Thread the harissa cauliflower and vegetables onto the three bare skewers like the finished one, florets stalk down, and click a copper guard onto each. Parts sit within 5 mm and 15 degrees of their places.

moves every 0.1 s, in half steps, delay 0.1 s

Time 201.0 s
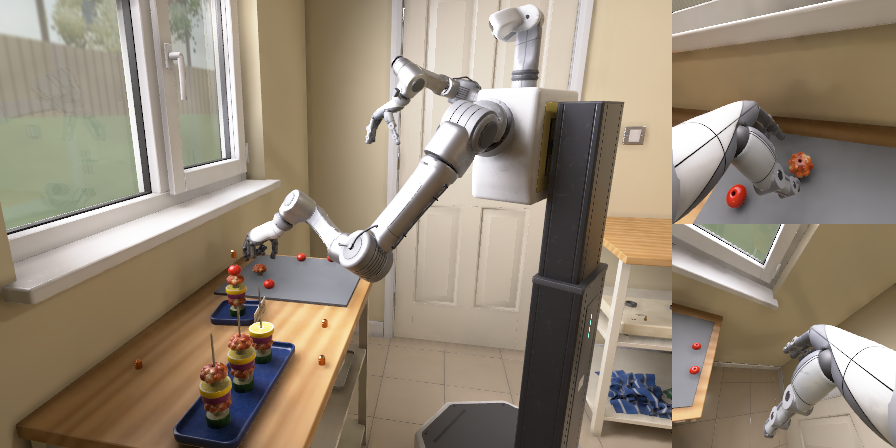C514 R541525643500600500427500569104t509490633i525612635m507613635r489613631e624484683 L437612581486591540594500533043t512490634i516408636m507453580r489457571e518583497

L498514505t500501500
L497530512t501497500i500503500
L495542518
L495540518
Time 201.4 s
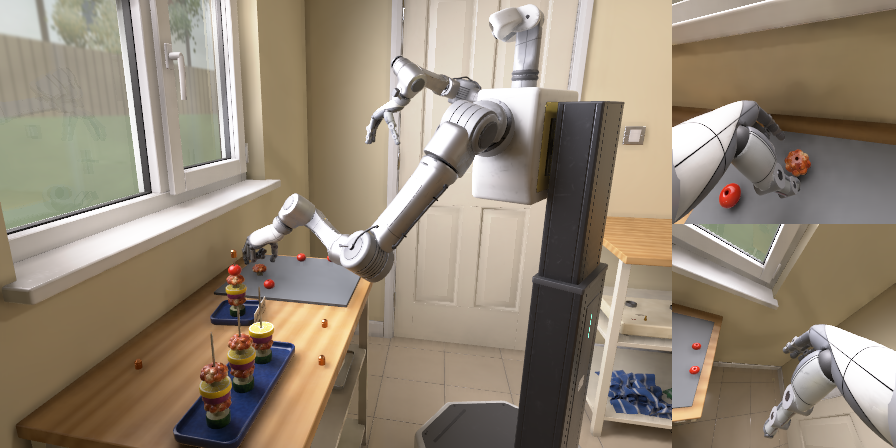C514 R541525643500600500428500569104t509490633i525612635m507613635r489613631e624484683 L436616583487591540595499533042t512489634i516410636m507453580r489457571e518584498

L496532515t500498500i500503500e500500520
L499522512t500498500i500504500e498500514
L500510504t500498500i500504500e498500510
Lt500498500i500505500e499500507
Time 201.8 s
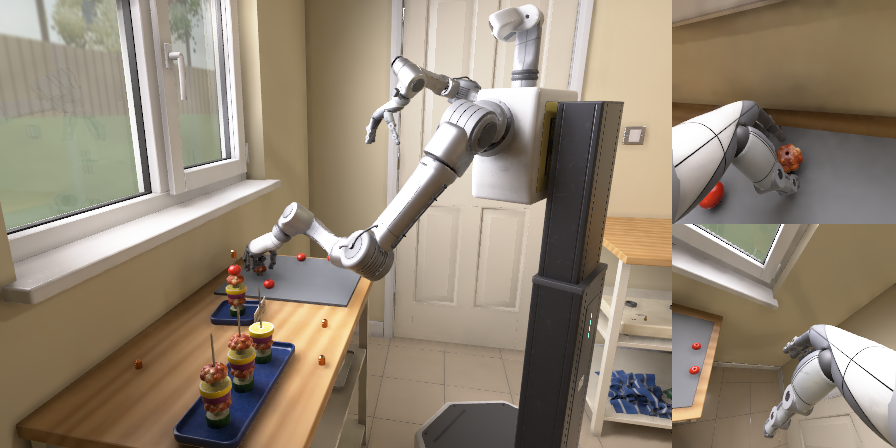C514 R541525643500600500427500569104t509490633i525612635m507613635r489613631e624484683 L435623586487591540594500533037t513486634i516414636m507453580r489457571e519584502

L502498499t500498500i500505500
Lt500498500i500506500
Lt501497500i500506500
Li500507500
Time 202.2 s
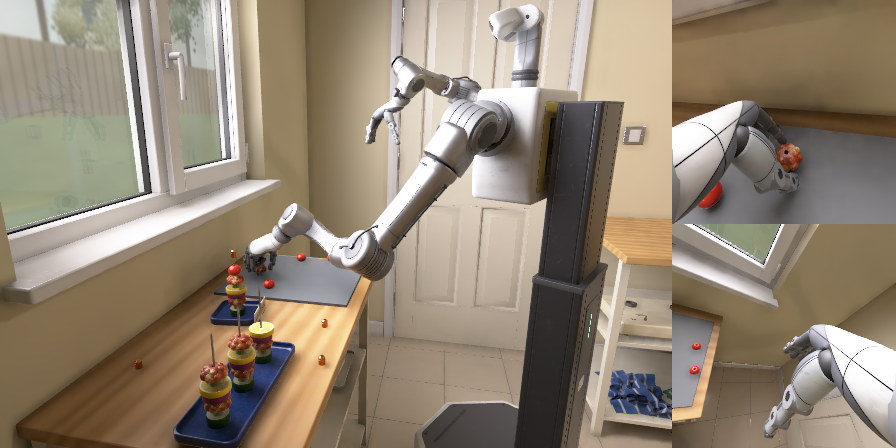C514 R541525643500600500427500569104t509490633i525612635m507613635r489613631e624484683 L435623586487591540594500533032t513484634i516420636m507453580r489457571e519585502

Lt501496500i500507499
Lt500501500i500503499
Lt500495500i500506499m500500499r500500499
L502494499t501490499i501509498m500500497r500500497
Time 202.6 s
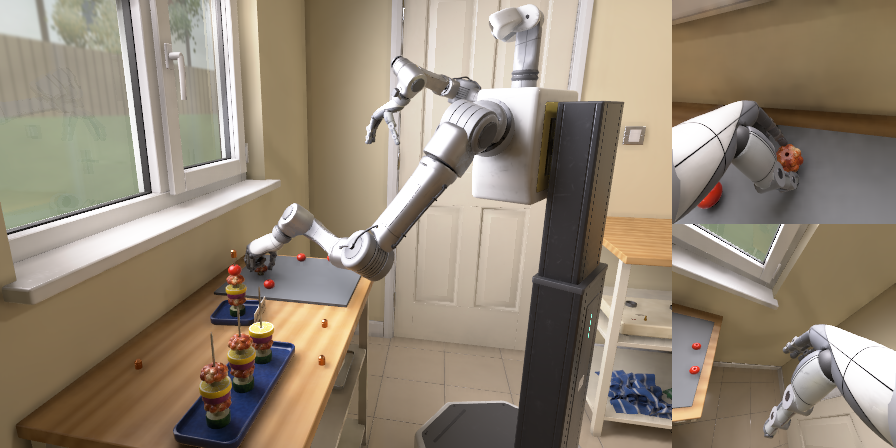C514 R541525643500600500427500569104t509490633i525612635m507613635r489613631e624484683 L435623586487591540594500533029t513484634i517424635m507453580r489457571e519585502

L502484499t501486498i501511498m500500496
L503468497t501487498r500500497
L506444484t501487498i501512497m500500497r500500497
L511428466t500488498i501513497m500500497r500500497
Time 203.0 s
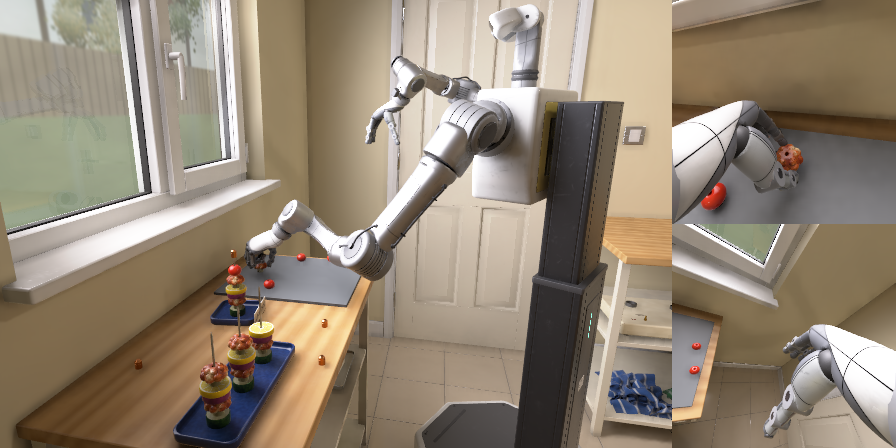C514 R541525643500600500427500569104t509490633i525612635m507613635r489613631e624484683 L435619585486591540594500533026t513481634i516425635m507453576r489457568e518584502

L520430436500498500500t500488498m500500497r500500497e496490443
L527440409t501488498m500500497r500499497e506490421
L531454394500498500500t500488498m500500497r500499497e517492407
L532460391500498500500t500488498m500500497r500499497e524492406
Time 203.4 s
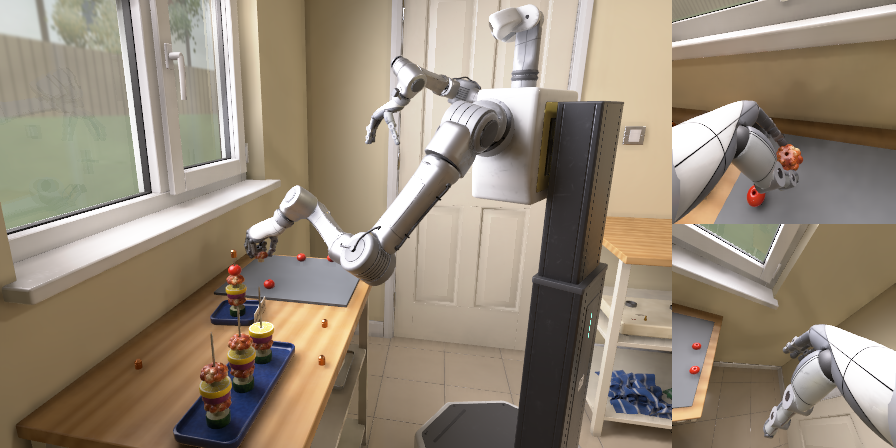C514 R541525643500600500427500569104t509490633i525612635m507613635r489613631e624484683 L439606571485591540594500534026t513481634i516426635m507453572r489456564e518583490

L532464391t500488498m500500497e528488406
L533464389499498498500t500488498m500499498r500499498e533482406
L534464390t500488498m500499498e538478408
L533466389500498500500t500488498m500499499r500498499e540474408
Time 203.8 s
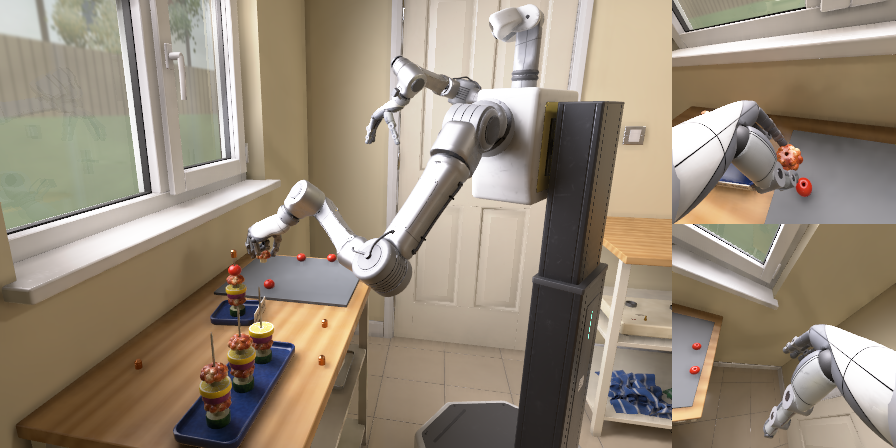C514 R540525643500600500427500569104t509490633i525612635m507613635r489613631e624484683 L445599549485591540594500535026t513481634i516426635m507452569r489455561e524580470

L533466389500498500500t500488498m500499499e544472408
L533464389t500488498e548468413
L534464390497498499500t499488498e553464417
L532464391498498501500t499488498e556460420
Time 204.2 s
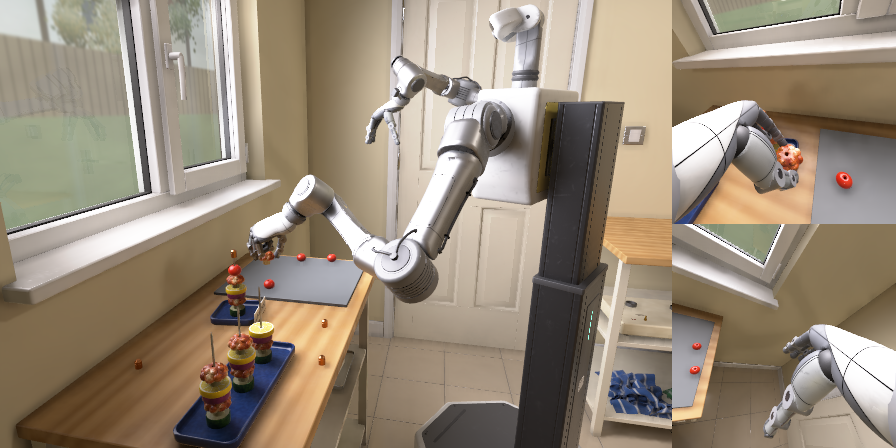C514 R540525643500600500427500569104t509490633i525612635m507613635r489613631e624484683 L451592526485590540593500536026t513481634i516426635m507451568r489453560e534575451

L532466391500498500500t499488498e561458422
L532468391500498500500t499488498e568458426
L533468389t499488498e573456432
L534470390500498500500t499488498e576456440
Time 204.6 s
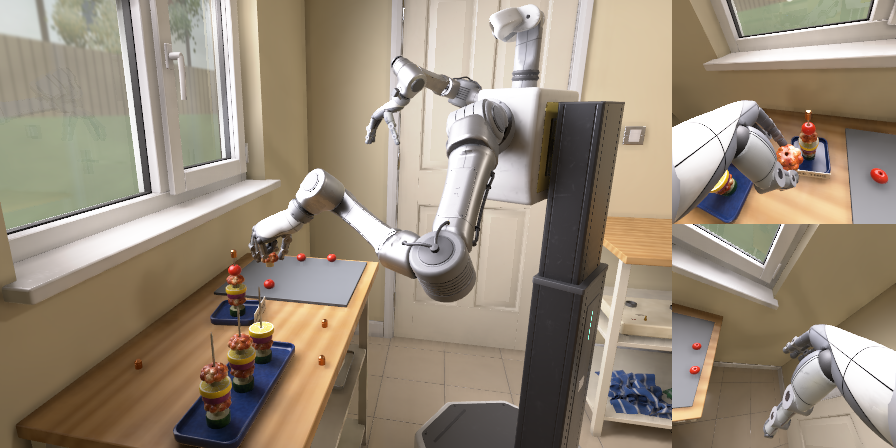C514 R541525643500600500427500569104t509490633i525612635m507613635r489613631e624484683 L457585504484590540593500538026t513481634i516426635m507451568r489453560e547566434

L534470390500496500500t499488498
L534474390t499488498
L533476389t499488498
L533478389498498501500t498488498
